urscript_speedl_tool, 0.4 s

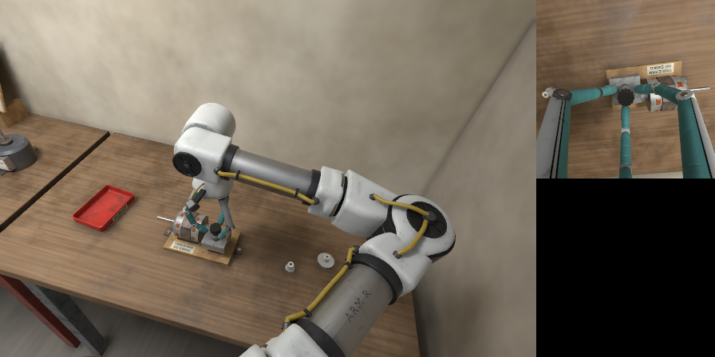R -75 600 445, 0 100 0, -63 0 77, 34, tips 0 -24 199, 21 12 199, -20 11 199. Base. Camera 703, 6 68 73, 100 -9 0

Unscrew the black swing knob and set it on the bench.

speedl(in_tool([0.000, 0.000, 0.000, 0.00, 0.00, 2.05]), a=5)
rq_move(205)
set_thumb([0.000, 0.000, 0.000])
set_index([0.000, 0.000, 0.000])
set_middle([0.000, 0.000, 0.000])
set_base([0.000, 0.000, 0.000])
